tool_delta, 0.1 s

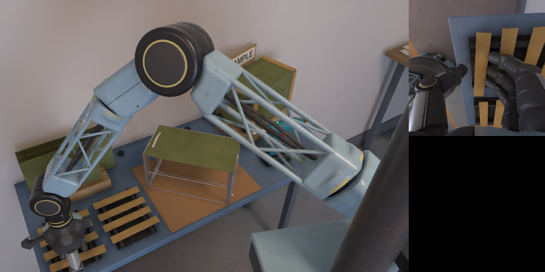R -340 950 562, 0 100 0, -45 0 89, 37, tips 0 -31 176, 30 29 178, 0 29 178, -30 29 178. Base. Camera 986, 2 65 76, 100 -3 0

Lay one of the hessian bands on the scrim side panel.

R501499506500500500497t500504500i500499500m500500500r500499500 B500500500
